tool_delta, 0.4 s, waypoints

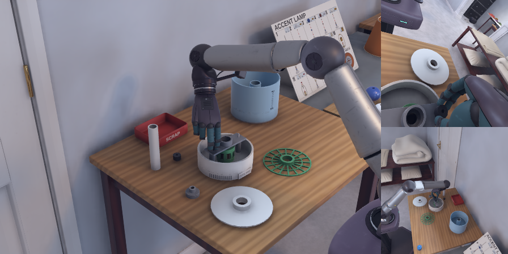R 43 770 1188, -1 100 1, 6 1 -100, 16, tips 15 31 124, 23 61 125, 6 62 125, -10 43 56, -22 42 51. Base. Camera 867, -1 52 86, 100 2 0

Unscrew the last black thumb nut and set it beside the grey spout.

R498500500499500471510t500495500i500505500m500505500r500500500l500500500 B500500500
